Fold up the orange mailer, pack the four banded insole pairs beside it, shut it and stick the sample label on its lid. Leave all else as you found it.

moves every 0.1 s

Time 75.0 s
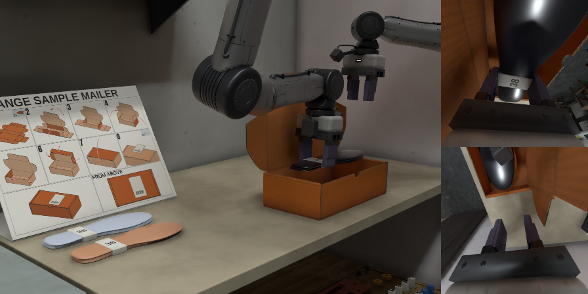C511 R589541612492599490428501569035e674502608 L555573571494600494572500431054e504522513

hold
L500501500
L500510500
L500519500
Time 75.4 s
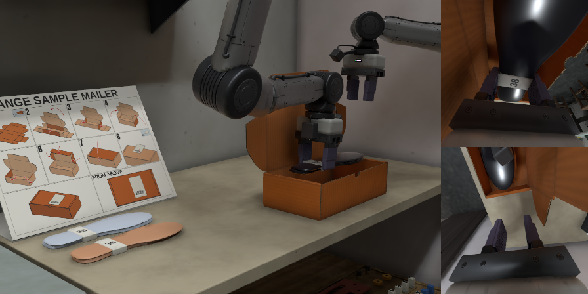C511 R589541612492599490428501569035e674502608 L555576571494600494572500431054e504522513

L500528500
L500531500
L500531499
L500526499
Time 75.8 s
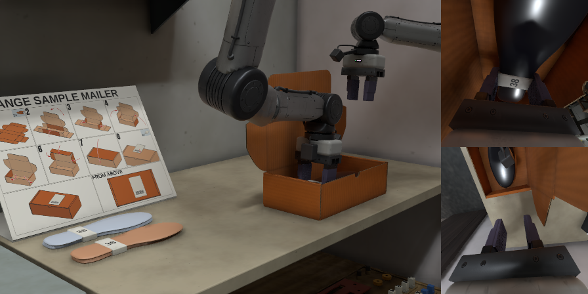C511 R589541612492599490428501569035e674502608 L555588571494600494572500431054e506523513

L500518500
L500510501500500500518
L500504500
L500501500
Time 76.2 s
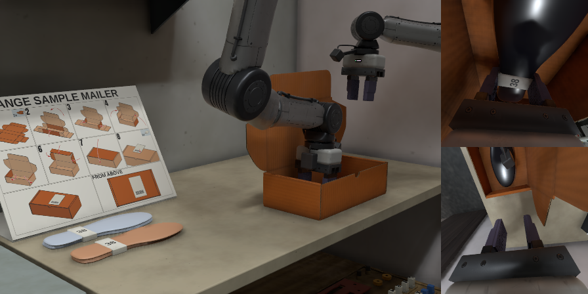C511 R589541612492599490428501569035e674502608 L555592571494600494572500431054e508523513

hold
hold
hold
hold
hold
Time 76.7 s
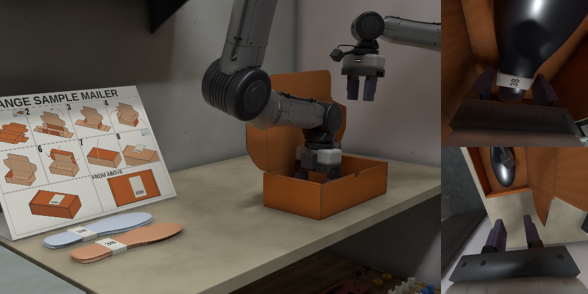C511 R589541612492599490428501569035e674502608 L555592571494600494572500431072e508523513

L500485500500500500504e493498501
L500469500
L497453498
L493448493
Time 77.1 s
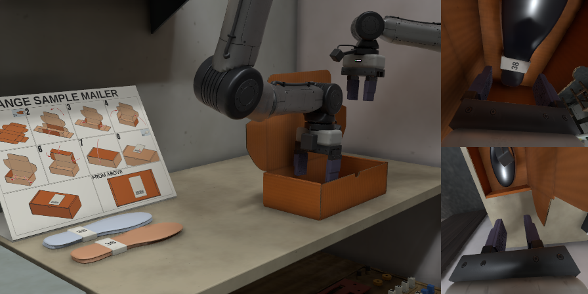C511 R589541612492599490428501569035e674502608 L555578570494600494572500431076e504522513

L480461478
L467480465
L458495455
L457500454
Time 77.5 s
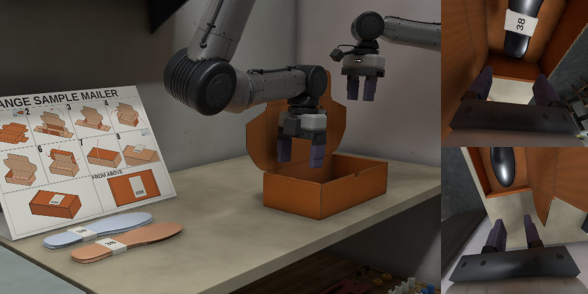C511 R589541612492599490428501569035e674502608 L542570556494600494572500431076e492519501

L457502454
L457502454
L457502453
L456502456
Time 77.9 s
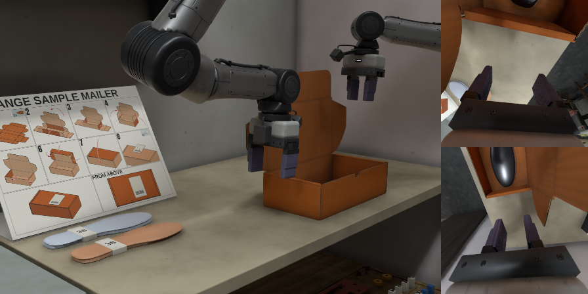C511 R589541612492599490428501569035e674502608 L524571536494600494572500431076e477508482

L453503461500499500500
L449505467e467459472
L445507473
L442509478
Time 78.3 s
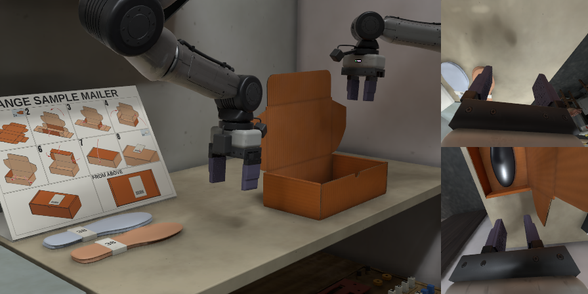C511 R589541612492599490428501569035e674502608 L506573524494600494573500431076e464492469

L442509480
L442509480
L442509480
L442509480
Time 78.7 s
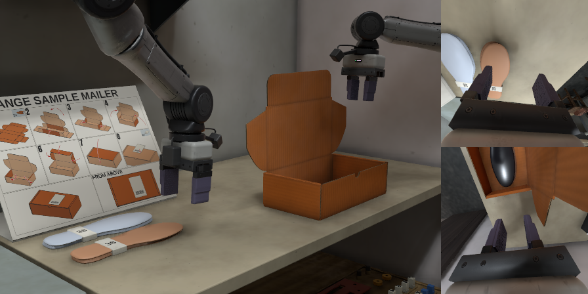C511 R589541612492599490428501569035e674502608 L479577514494600494573500431076e456478463

L442509480
L442509480
L447510479
L454512478500499500500
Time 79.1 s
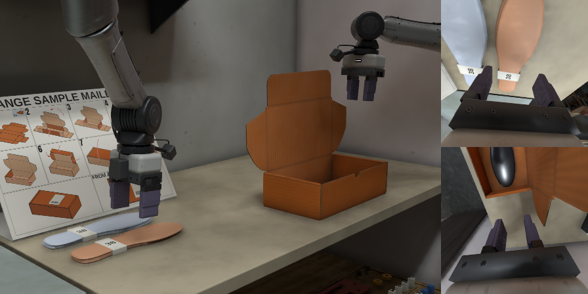C511 R589541612492599490428501569035e674502608 L459581507494600494573500431076e452469461

L466513479
L478512483
L490508490
L497503496
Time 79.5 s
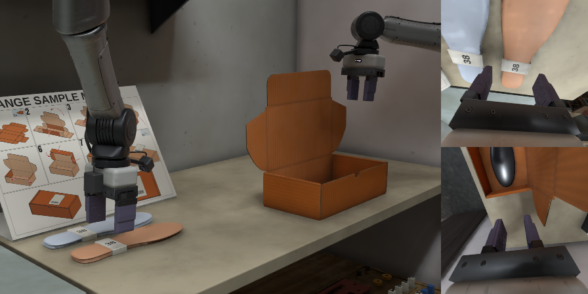C511 R589541612492599490428501569035e674502608 L449585499495600494573500432076e452469461

hold
hold
L500510499
L499520498500501500500
L499524497
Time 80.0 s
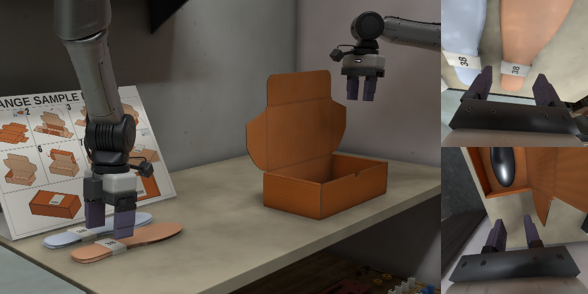C511 R589541612492599490428501569035e674502608 L449589499494600494573500432076e453472462

L498521498500501501500
L498515498500501501500
L499509499
L500504500
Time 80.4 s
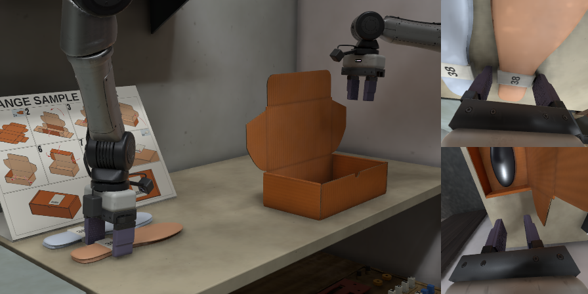C511 R589541612492599490428501569035e674502608 L448596498494600494572500431076e455477464

hold
hold
L500501500500500500464
hold
hold
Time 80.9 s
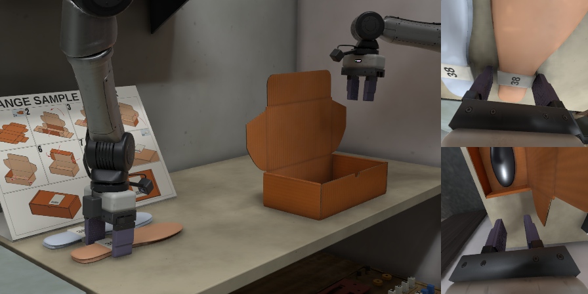C511 R589541612492599490428501569035e674502608 L448596498494600494572500431069e455477464

hold
hold
hold
hold
hold
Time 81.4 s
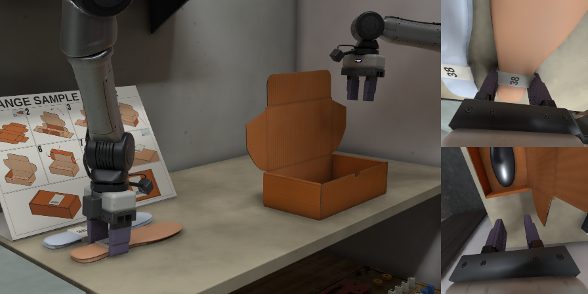C511 R589541612492599490428501569035e674502608 L448596498494600494572500431054e455477464

L500492500
L501482500
L503469501
L509462502
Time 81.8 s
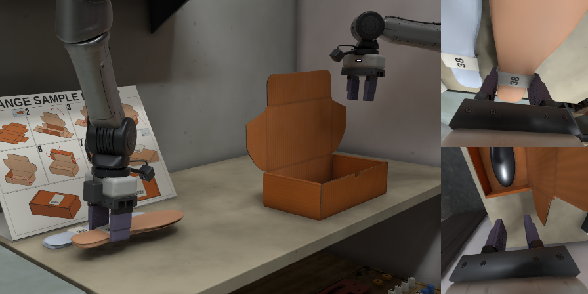C511 R589541612492599490428501569035e674502608 L449587498494600494572500431054e453472462

L524466506
L540476510
L550486513
L551490514
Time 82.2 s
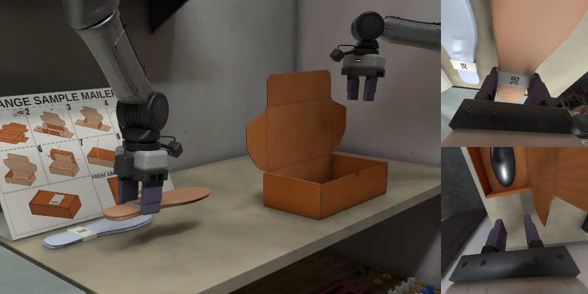C511 R589541612492599490428501569035e674502608 L465578503494600494572500431054e452466459

L550490514
L550490514
L551491513e507519505
L551491513
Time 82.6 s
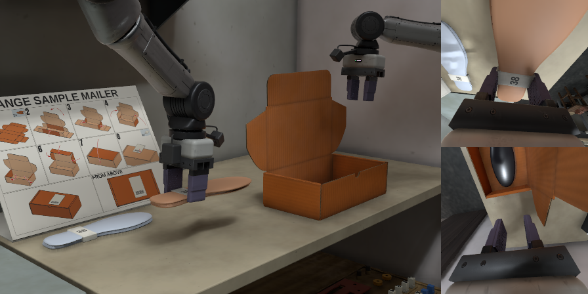C511 R589541612492599490428501569035e674502608 L486574509494600494572500431054e455473460

L550491515
L550492516
L547494522
L543496530
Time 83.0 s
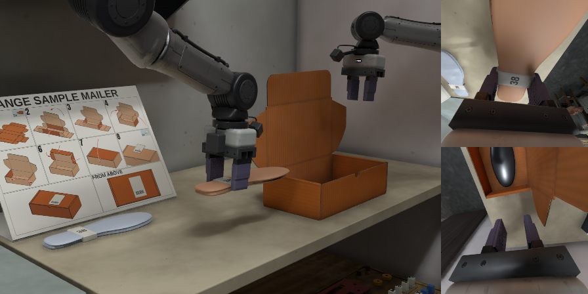C511 R589541612492599490428501569035e674502608 L505571517494600494572500431054e461485463

L539499536
L538500538
L537501537
L536500538
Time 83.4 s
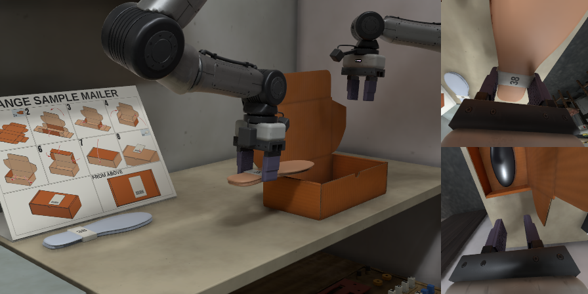C511 R589541612492599490428501569035e674502608 L520571533494600493572500431054e471501474

L537500538
L537500539
L537501538
L536501539
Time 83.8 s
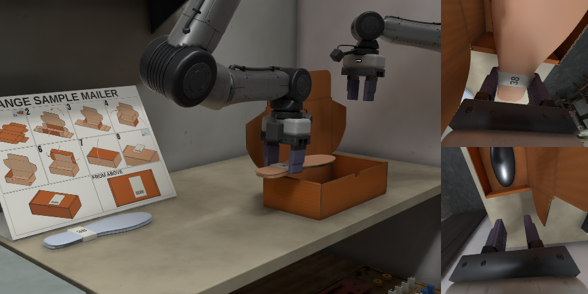C511 R589541612493599490428501569035e674502608 L533571547494600493572500431054e483514489

L536500538
L537500538e532516541
L535502536
L531503534
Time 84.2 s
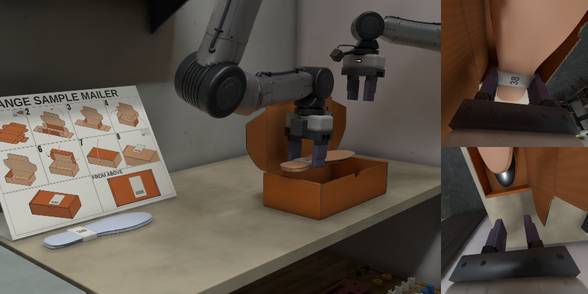C511 R589541612493599490428501569035e674502608 L549572564494600493572500431054e496521505

L524504526
L517504518
L508503509
hold
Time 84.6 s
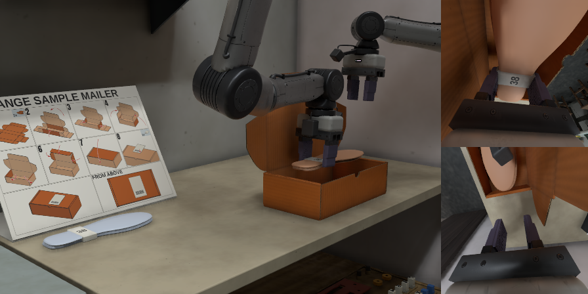C511 R589541612492599490428501569035e674502608 L555573571494600494572500431054e504522513

hold
hold
L500513500
L500526500
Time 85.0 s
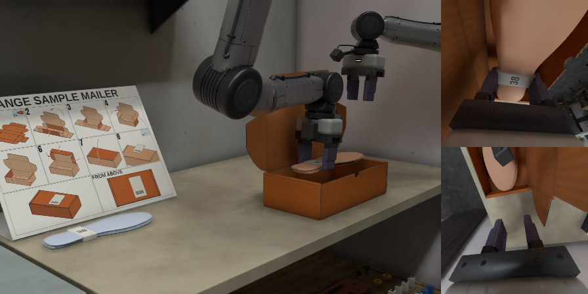C511 R589541612492599490428501569035e674502608 L555577571494600494572500431054e504522513

L500534500
L500532500
L500524500
L500514499500500500518
